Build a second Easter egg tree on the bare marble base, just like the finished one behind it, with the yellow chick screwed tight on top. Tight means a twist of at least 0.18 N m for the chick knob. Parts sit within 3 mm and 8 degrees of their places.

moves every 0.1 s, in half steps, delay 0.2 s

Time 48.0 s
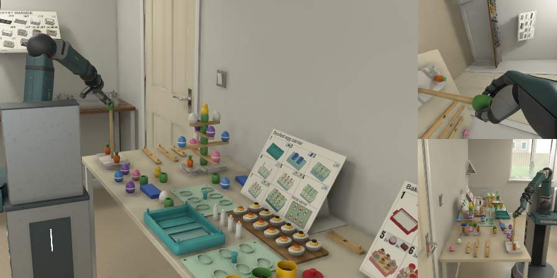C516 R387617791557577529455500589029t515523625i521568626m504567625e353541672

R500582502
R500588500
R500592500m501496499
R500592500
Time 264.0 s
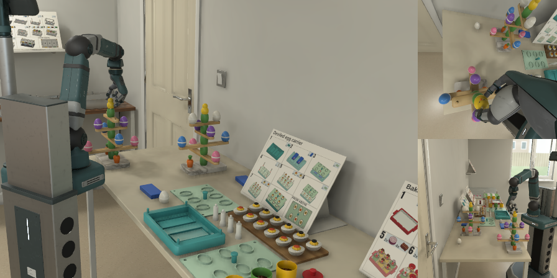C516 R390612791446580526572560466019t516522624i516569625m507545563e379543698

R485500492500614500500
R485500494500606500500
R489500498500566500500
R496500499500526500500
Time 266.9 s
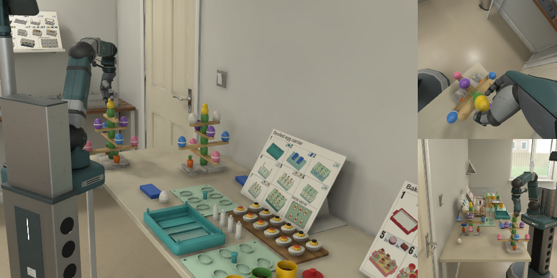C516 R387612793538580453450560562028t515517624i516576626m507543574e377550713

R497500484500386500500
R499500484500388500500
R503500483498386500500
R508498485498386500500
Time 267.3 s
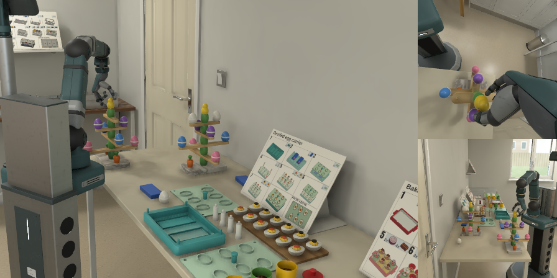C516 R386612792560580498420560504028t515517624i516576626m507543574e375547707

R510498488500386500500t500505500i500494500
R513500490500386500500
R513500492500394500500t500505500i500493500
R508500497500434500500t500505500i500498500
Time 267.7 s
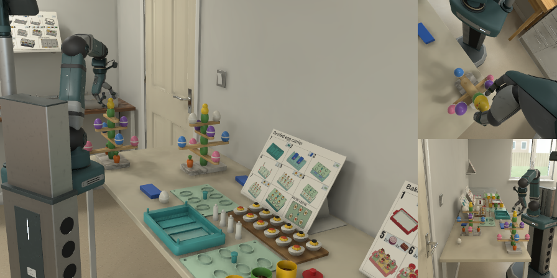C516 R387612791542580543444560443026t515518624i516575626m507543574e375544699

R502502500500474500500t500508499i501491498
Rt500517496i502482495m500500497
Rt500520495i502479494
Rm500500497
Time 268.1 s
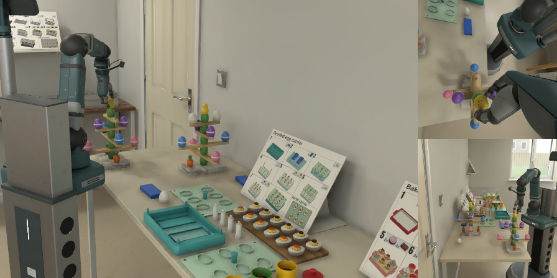C516 R388612790516580558479560423021t516521625i516571626m507543574e376542695

R498500500500508500500t501522494i503479494m500500497
R492500503500548500500t501525493i503477493m500500497
R489500506500590500500i503477493m500500497
R487502510502610500500m500500497
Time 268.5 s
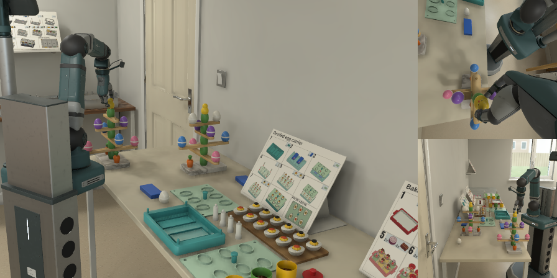C516 R388613790517580558478560423019t516522625i515569625m507543570e376543695

R488502514502614500500m500500497
R492502515502614500500
R495502517502614500500m500501497
R499500516502614500500
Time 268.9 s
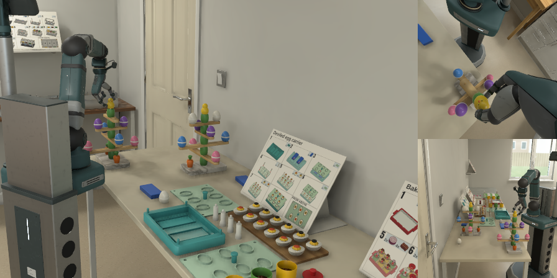C516 R387613791551580531432560458019t515522625i515569625m507544566e375545701

R503500516500614500500
R506502515500616500500
R510502513502616500500
R512500510502614500500
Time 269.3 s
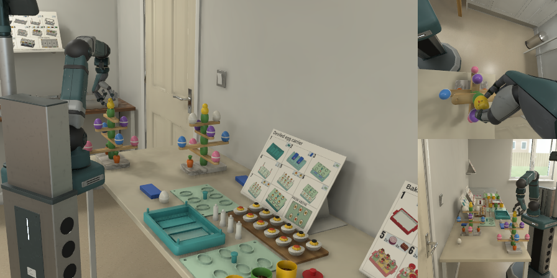C516 R386613792558580482424560523019t515522625i515569625m507544563e376548710

R515500508500614500500
R517502505500614500500
R518502501500614500500
R518500497500614500500
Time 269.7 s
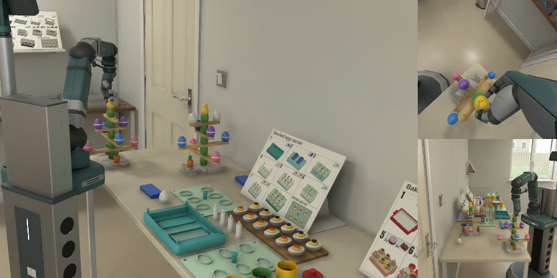C516 R387613794525580445467560573019t514522625i514569625m507545563e378550714

R515502494498614500500
R515502490498614500500
R512500486498614500500
R510500484500614500500
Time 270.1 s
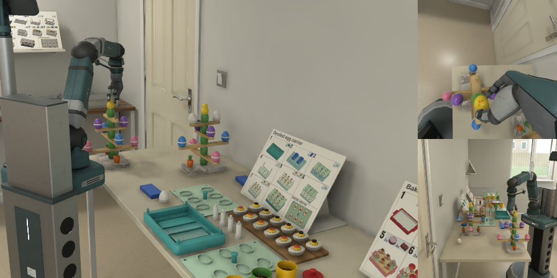C516 R389613794475580446533560573019t514522625i514569625m507545563e381549712

R507502483500614500500
R503502481498614500500
R499502482498614500500
R495500483498614500500
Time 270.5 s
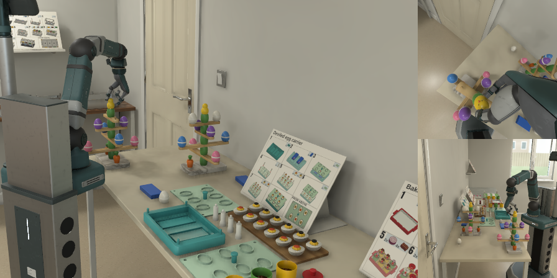C516 R390613793443580483576560524019t515522625i514569625m507545563e381546704

R491500483498614500500
R488502486498614500500
R486502488500614500500
R485500492500614500500
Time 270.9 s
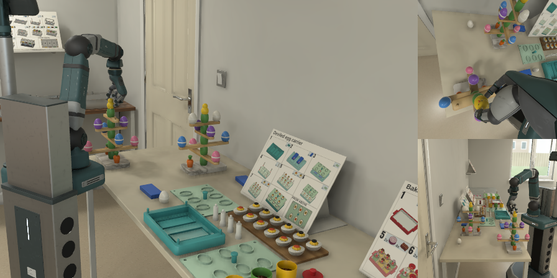C516 R390613791449580532568560459019t515522625i514569625m507545563e379543696

R483500495500606500500
R489502498500566500500
R496502499500524500500
R498500500
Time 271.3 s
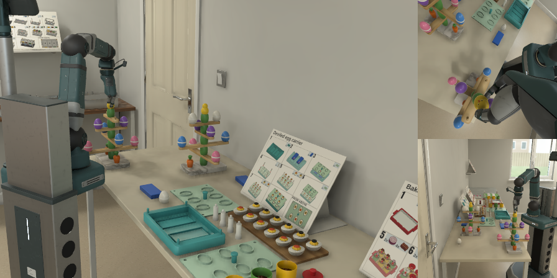C516 R389613790488580559515560422019t515522625i515569625m507545563e376542693

hold
Rt500519495i503483495
Rt500506499i501494499
R500498500502492500500t500499500i500501500
R507498503502452500500t500497500i500503500
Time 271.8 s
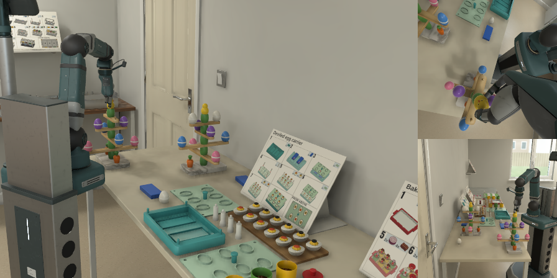C516 R388613790495580559507560420019t516522625i515568625m507545563e376542694

R513500506502410500500t500495500i500505500
R515500508502390500500t499494500i500507500m500499505
R514500510500386500500t499497500i500506500m500500506
R510500513500386500500t499500500i500503500m499500506
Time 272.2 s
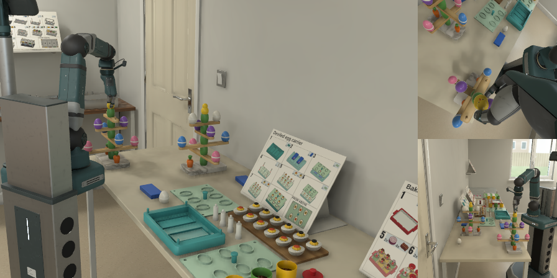C516 R389613790475580555533560427025t516519625i515573625m507545563e377542694

R506500515500386500500i501500500m499500506
R504500515502386500500m500499505
R501500516502386500500i500499500
R496500515500386500500m500500502
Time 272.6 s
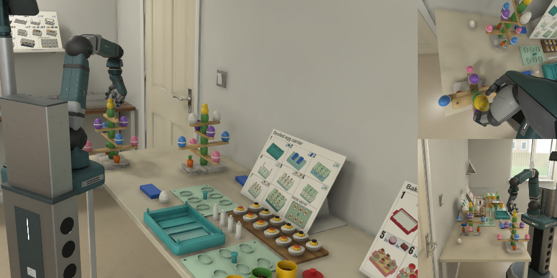C516 R390613792442580518576560476029t515516625i515578625m506544570e379544699

R494500513500386500500
R492500511500386500500
R487498510502386500500
R487500508500386500500
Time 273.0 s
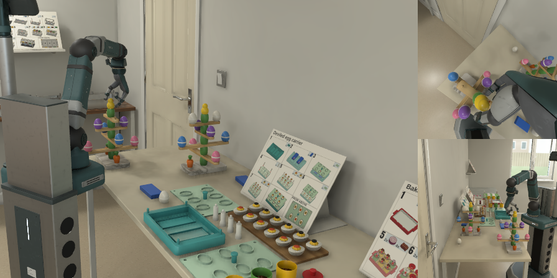C516 R390613793448580468568560541028t515516625i515577625m506543574e381547707

R485500504500386500500
R484500503500386500500
R484500499500386500500
R485500494500386500500
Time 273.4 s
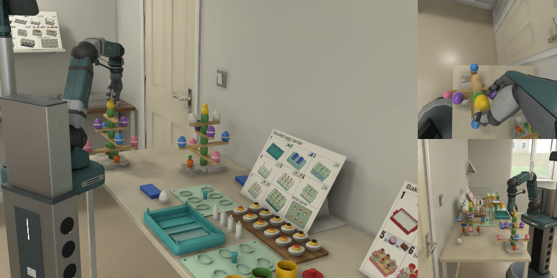C516 R388613794496580440506560580028t515516625i515577625m506543574e380550714

R487500492500386500500
R490500487500386500500
R492500487500386500500
R494498485500386500500
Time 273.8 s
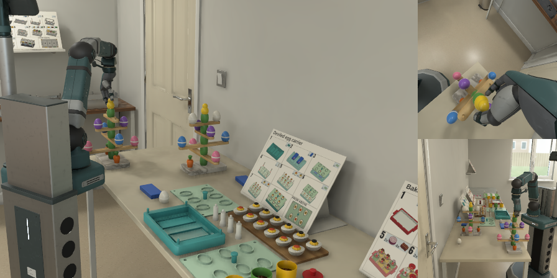C516 R387613793537580453451560563028t515516625i515577625m506543574e377550713

R497500484500386500500
R499500484498386500500
R503500483498386500500
R508500485500386500500
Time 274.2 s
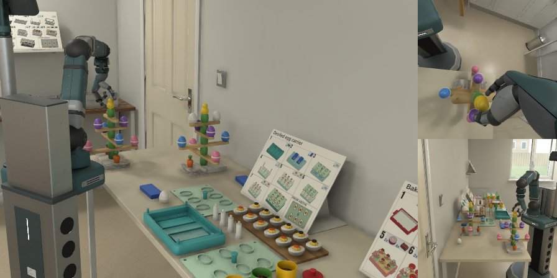C516 R386613792560580497420560505028t515516625i515577625m506543574e375547707

R510498488500386500500t500506500i500495500
R513498490500386500500
R513500492500394500500t500506500i500495500
R507502495500432500500t500501500i500495500
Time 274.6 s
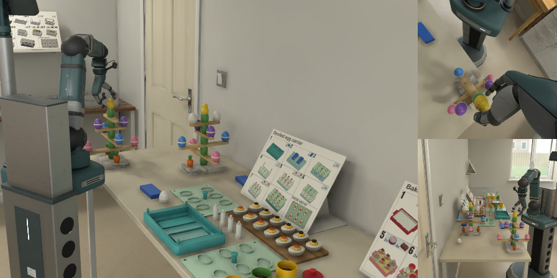C516 R387613791542580543444560443027t515517625i515576625m506543574e375544698

Ri500495500
R500502502498496500500t500500499i500494500
R500500502t501511498i501492498m500500499
Rt501520496i502485496m500500497
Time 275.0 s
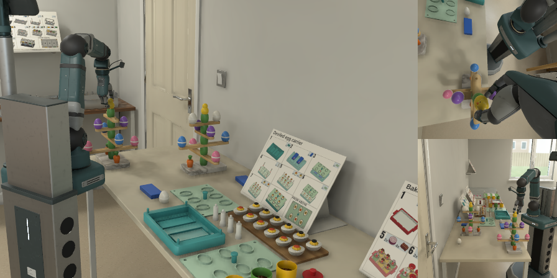C516 R388613790516580559479561423022t515520625i515571626m506543574e376542695

R498500502502508500500t502527493i503478493
R494500503502548500500i503478493m500500497
R489500506500590500500i503477493m500500497
R487500510500610500500m500500497
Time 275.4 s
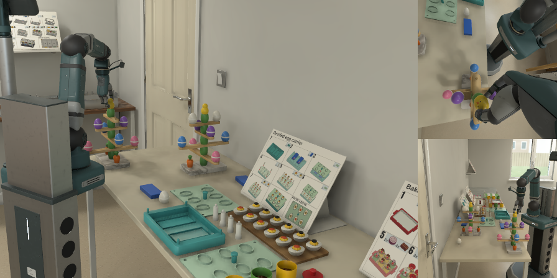C516 R388613790517580558478560423019t515522625i515569625m506543572e376543695

R488500512502614500500t503525493m500500497
R492500513502614500500
R496500515502614500500m500500497
R499500516502616500500
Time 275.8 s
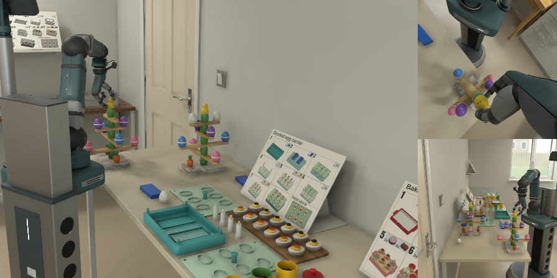C516 R387613791551580531432560458018t515522625i515569625m506544568e375545702

R503500516502616500500m500500497
R506500515502614500500
R508500513502614500500
R512500510500614500500m500501499
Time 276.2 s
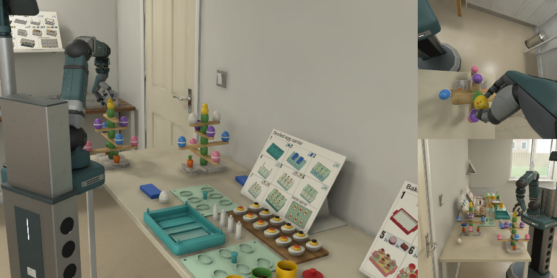C516 R386613793557580482424560524018t515522625i514569625m506544565e376548710

R513500508500614500500
R515502504500614500500
R516500499500614500500
R516500497500614500500
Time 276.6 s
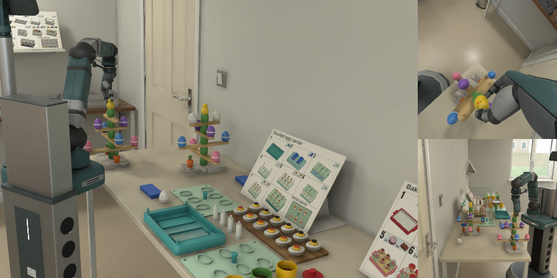C516 R387613794525580445467560573019t515522625i514569625m506544563e378550714

R515500494498614500500
R515500490498614500500
R512502488498614500500
R508500485500614500500
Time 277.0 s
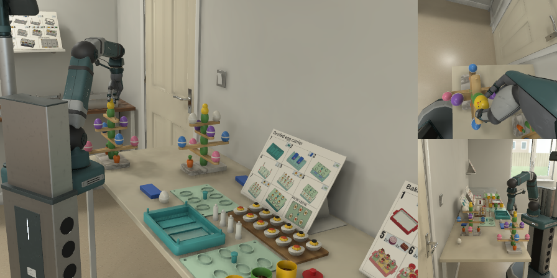C516 R389613794475580446533560573019t515523625i514569625m506545563e381549712

R505500483498614500500
R501500484498614500500
R499500482498614500500
R495500483498614500500
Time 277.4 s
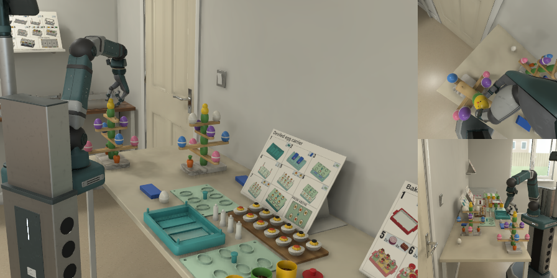C516 R390613793443580483576560524019t515523625i514569625m506545563e381546704

R492502485498614500500
R490502487500614500500
R486500488500614500500
R485500492500614500500
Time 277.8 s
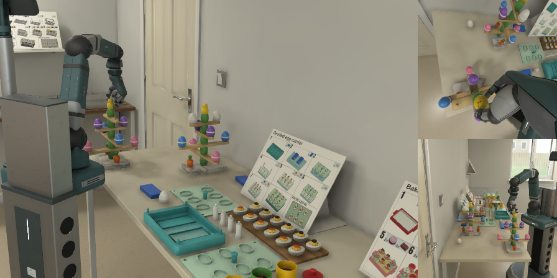C516 R390613791449580532568560459019t516523625i514569625m506545563e379543696

R485500494500606500500
R489500498500568500500
hold
Rt500525493m500501499
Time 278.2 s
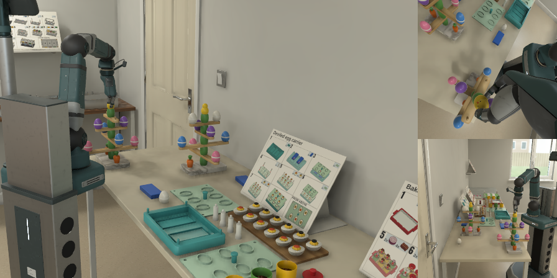C516 R389613790488580559516560422019t516523625i514569625m506545563e376542693

hold
Rt500519495i503482495
Rt500506499i501494499m500499501
R500498500502492500500t500499500i500501500
R506498501502454500500t500497500i500503500
